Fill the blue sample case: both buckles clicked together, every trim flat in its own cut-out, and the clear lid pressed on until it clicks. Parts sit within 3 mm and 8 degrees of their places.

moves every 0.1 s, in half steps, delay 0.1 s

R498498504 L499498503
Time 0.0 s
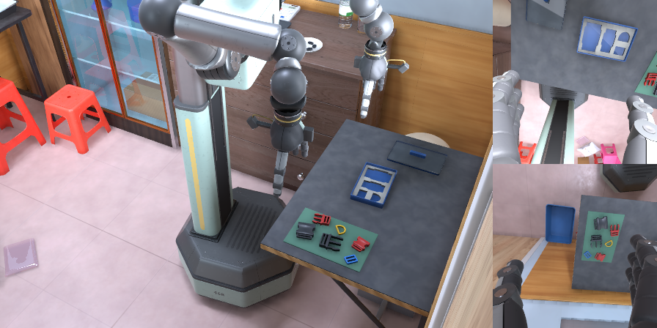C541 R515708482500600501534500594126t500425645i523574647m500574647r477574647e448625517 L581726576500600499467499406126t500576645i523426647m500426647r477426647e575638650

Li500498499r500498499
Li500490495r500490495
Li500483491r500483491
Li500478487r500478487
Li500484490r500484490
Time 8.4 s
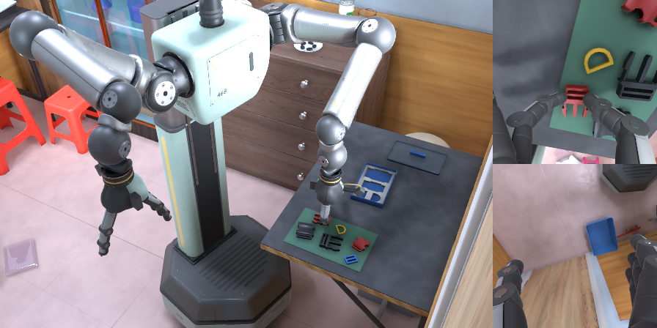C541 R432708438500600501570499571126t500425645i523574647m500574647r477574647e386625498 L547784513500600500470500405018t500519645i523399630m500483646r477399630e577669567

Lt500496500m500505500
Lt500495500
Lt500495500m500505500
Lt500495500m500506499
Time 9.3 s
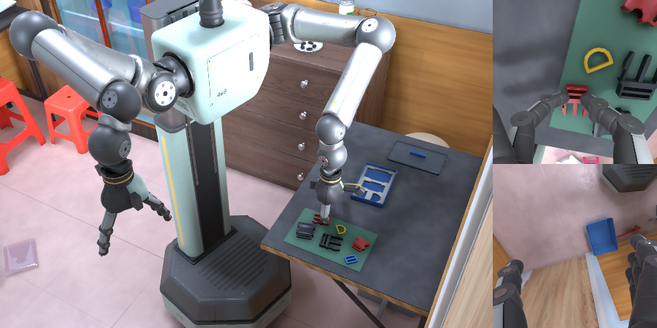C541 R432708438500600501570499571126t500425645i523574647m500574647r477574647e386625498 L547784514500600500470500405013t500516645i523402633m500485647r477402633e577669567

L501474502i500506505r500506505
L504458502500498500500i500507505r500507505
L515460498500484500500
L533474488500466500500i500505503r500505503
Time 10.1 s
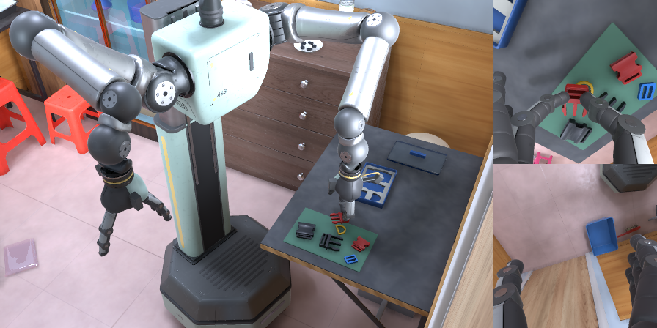C541 R432708438500600501570499571126t500425645i523574647m500574647r477574647e386625498 L564776507499600500528500404013t500516645i523416643m500485647r477416643e580669571

L579502471499420498500i500503501r500503501
L561510477500436500500
L539518487500458500500i500503501r500503501
L518520495499482498500i500504501r500504501
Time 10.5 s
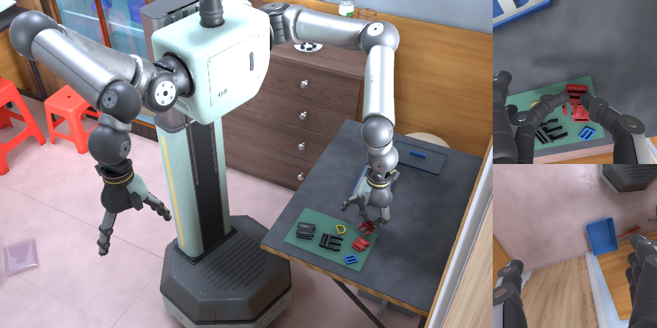C541 R432708438500600501570499571126t500425645i523574647m500574647r477574647e386625498 L578778501499600500570501428013t500516645i523419644m500485647r477419644e580675569

L506516501
L499506503499500498500
hold
hold
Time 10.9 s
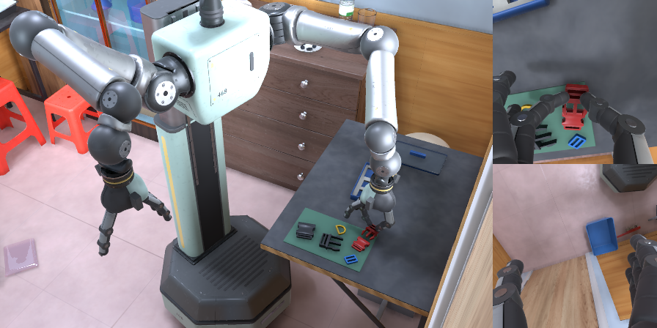C541 R432708438500600501570499571126t500425645i523574647m500574647r477574647e386625498 L579781501500600500571500430013t500516645i523423645m500485647r477423645e580677568

hold
L501504502
L499510503
L499514503
L499514503
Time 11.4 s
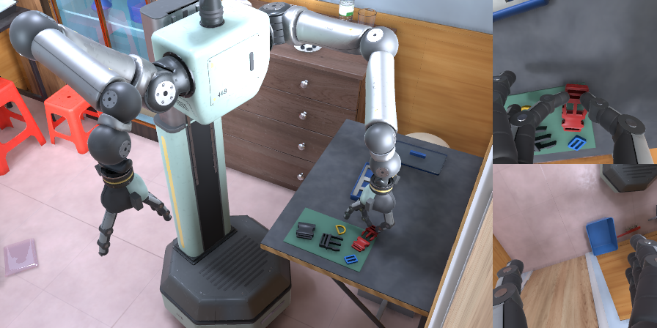C541 R432708438500600501570499571126t500425645i523574647m500574647r477574647e386625498 L579782501500600500571500430013t500516645i523423645m500485647r477423645e580678568

L499508503
L499504503
L498500501
L496500498
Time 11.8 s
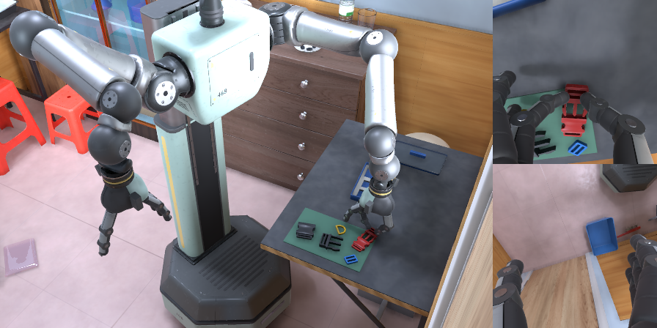C541 R432708438500600501570499571126t500425645i523574647m500574647r477574647e386625498 L579784501500600500571500430013t500516645i523423645m500485647r477423645e580679568

L491500494
L486500490
L485500488
L484500489498500501500
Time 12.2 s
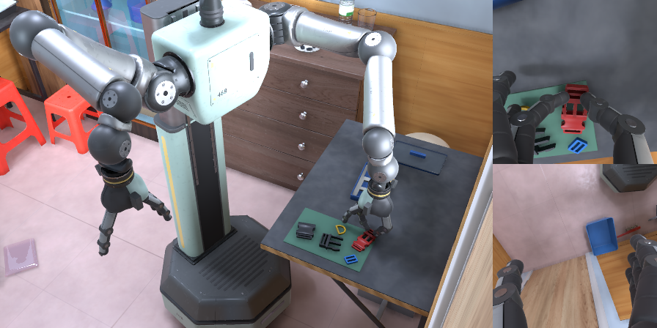C541 R432708438500600501570499571126t500425645i523574647m500574647r477574647e386625498 L577784499500600500571500430013t500516645i523423645m500486647r477423645e578679565

L487500491
L492500495t500488495i500499500r500499500
Lt500492496i500493497m500514494r500493497
Lt500498499i500482490m500504498r500482490
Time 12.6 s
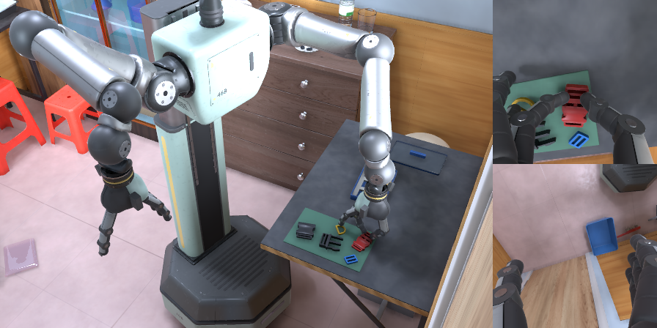C541 R432708438500600501570499571126t500425645i523574647m500574647r477574647e386625498 L575784497500600500571500430013t500516645i523422645m500486647r477422645e577680564

Lt500503500i500482489m500498500r500482489
Lt500503500i500482488m500497500r500482488
Lt500504500i500488491m500496500r500488491
Lm500496500
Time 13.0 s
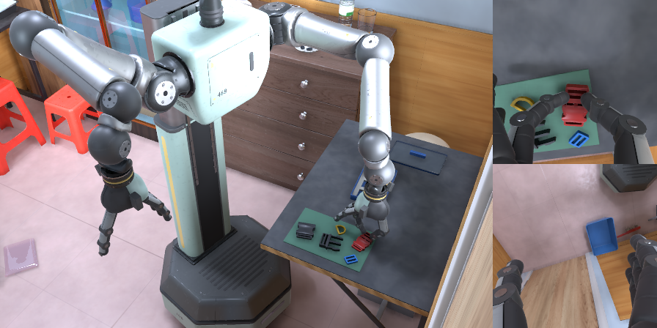C541 R432708438500600501570499571126t500425645i523574647m500574647r477574647e386625498 L574784497500600500571500430015t500517645i523403633m500484646r477403633e577680564

Lm500498500
L501496502t500505501m500498500
L501484502500508500500t500509501m500496500
L498472501500520500500t500511500m500492500
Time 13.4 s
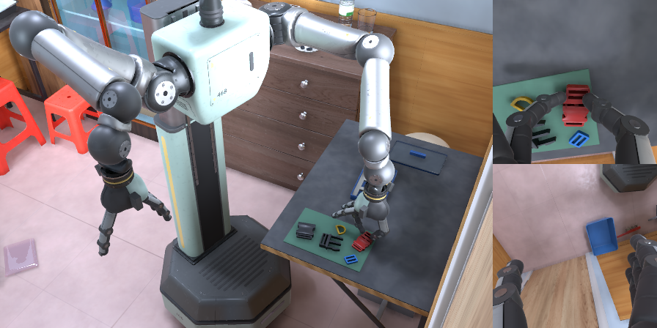C541 R432708438500600501570499571126t500425645i523574647m500574647r477574647e386625498 L575784497500600500570500429021t500520645i523398629m500481646r477398629e577679564

L497476499500546500500t500510500m500490500
L496488498500570500500t500510500m500488500
L496496498500586500500t500509500m500490500
L495498496500594500500m500493500
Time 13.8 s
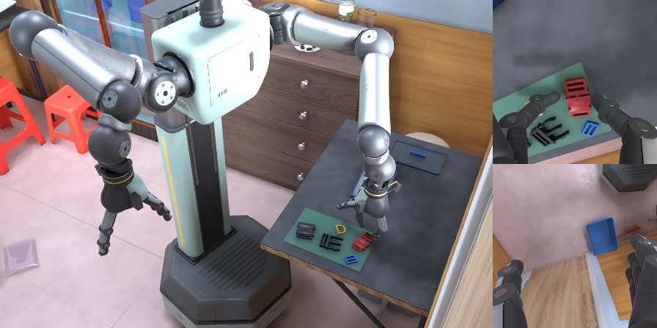C541 R432708438500600501570499571126t500425645i523574647m500574647r477574647e386625498 L574780496500600500537500407043t500531645i523398629m500470647r477398629e575674563

L495498496500596500500
L495496496498596501500e489496490
L496496498498594501500e493502493
L496498498500586500500e497510495
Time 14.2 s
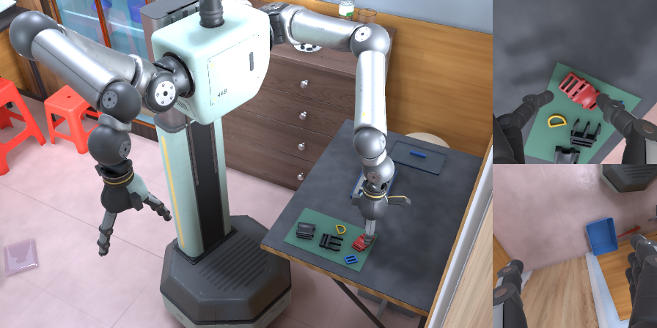C541 R432708438500600501570499571126t500425645i523574647m500574647r477574647e386625498 L573780494499600500466500406053t500536645i523398629m500466647r477398629e572671561

L496498498500564500500
L497498499500540500500
L498498501499520498500
L499498503
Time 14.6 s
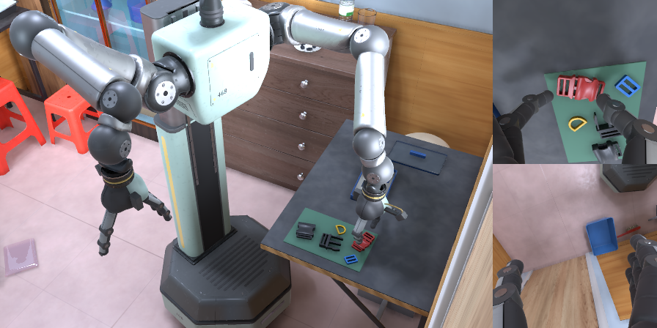C541 R432708438500600501570499571126t500425645i523574647m500574647r477574647e386625498 L572780494500600500431500428053t500536645i523398629m500466647r477398629e571671560

hold
hold
L500506504
L500514504
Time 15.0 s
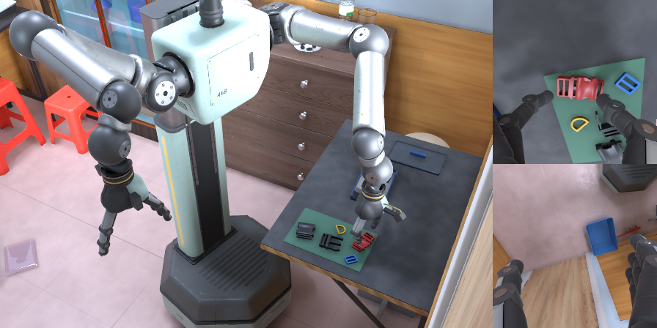C541 R432708438500600501570499571126t500425645i523574647m500574647r477574647e386625498 L572780494500600500430500429053t500536645i523398629m500466647r477398629e572672561

L499520503501502502500
L499518503t500498500m500502500e498524494
L499512503t500495500m500505500
L499506503t500491500m500509500
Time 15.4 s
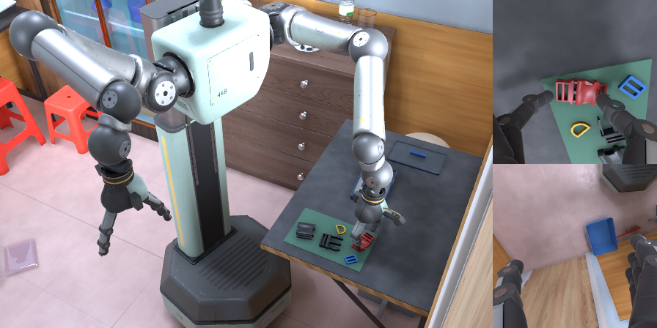C541 R432708438500600501570499571126t500425645i523574647m500574647r477574647e386625498 L572784494500600500429500429052t500536645i523398629m500466647r477398629e572675560

Lt500489500m500511500
Lt500488500m500511500
L500500504t500495499i500501501m500508498r500501501
Lt500483494i500504504m500526490r500504504
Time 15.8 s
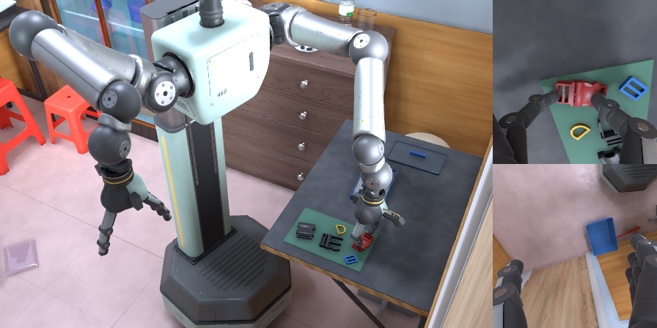C541 R432708438500600501570499571126t500425645i523574647m500574647r477574647e386625498 L572784494500600500429500429037t500528646i523398629m500474647r477398629e572675560

Lt500470486i500506505m500544476r500506505
Lt500460479i500506505m500554463r500506505
Li500506505r500506505
Li500506505m500554463r500506505
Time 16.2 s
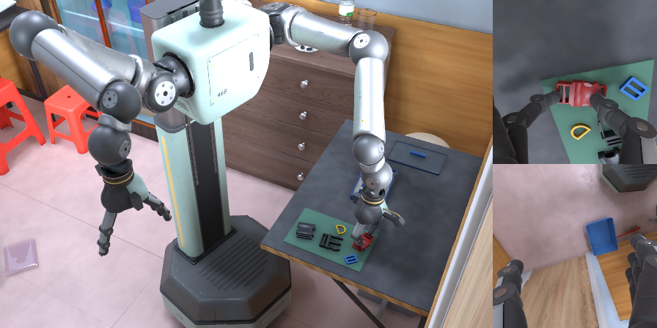C541 R432708438500600501570499571126t500425645i523574647m500574647r477574647e386625498 L572784494500600500429500429035t500527645i523403634m500474647r477403634e572675560

Li500507505r500507505
hold
hold
Li500504503r500504503
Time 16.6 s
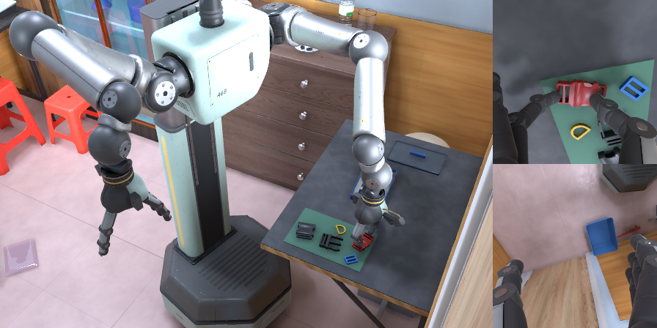C541 R432708438500600501570499571126t500425645i523574647m500574647r477574647e386625498 L572784494500600500429500429035t500527645i523411640m500474647r477411640e572675560

Li500505503r500505503
Li500504502r500504502
Li500501500r500501500
Lt500463481i500497498m500552465r500497498
L499500503t500475490i500492495m500538482r500492495
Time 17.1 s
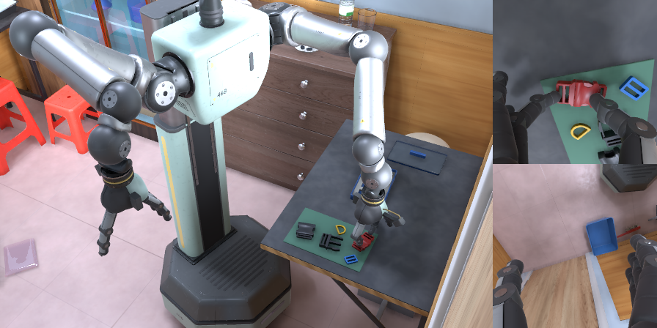C541 R432708438500600501570499571126t500425645i523574647m500574647r477574647e386625498 L572784494500600500429500429035t500527645i523415642m500474647r477415642e572675560

L499498503t500494498i500487491m500511496r500487491
Lt500504500i500488491m500497500r500485489
L500496504i500490492m500496500r500490492
L500488504t500505500i500493494m500495500r500494495
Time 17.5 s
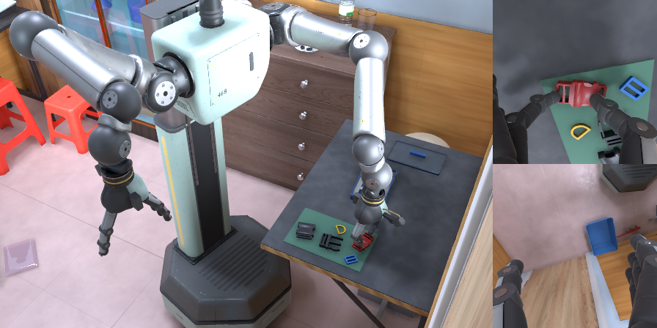C541 R432708438500600501570499571126t500425645i523574647m500574647r477574647e386625498 L572784494500600501429500429036t500528645i523403634m500474646r477401633e572675560

L499482503497494499500t500494499i500497498m500510498r500499499
L499480503497484499500t500479494i500503503m500532488r500503502
L499482503500466500500t500499500i500499499m500501500r500499499
L498488501500442500500t500500501i500499499m500496502
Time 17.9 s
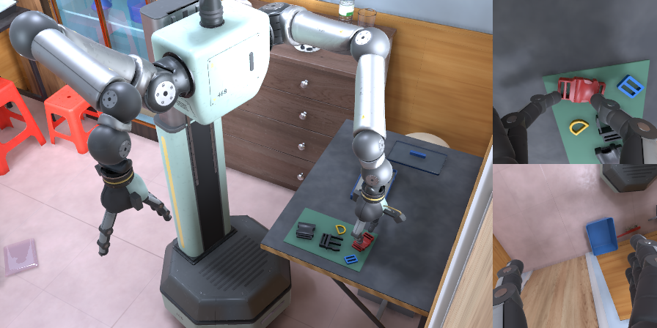C541 R432708438500600501570499571126t500425645i523574647m500574647r477574647e386625498 L572781494500600499436499423015t500521643i523399631m500489642r477400632e573674561

L497496502500422500500t500504503m500488506
L497498502500412500500i500497497m500496502r500499499
L497498502500408500500
L497498502500406500500
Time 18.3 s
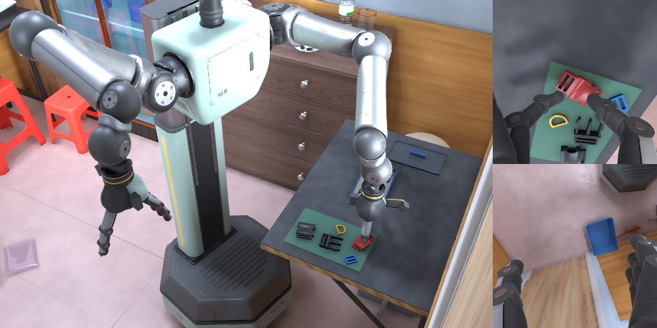C541 R432708438500600501570499571126t500425645i523574647m500574647r477574647e386625498 L572780494500600500490500401028t500524645i523399631m500479647r477398629e575679562

L498498501500406500500i500497497
L498498501500410500500
L498498504500422500500e499508498
L498498504500446500500
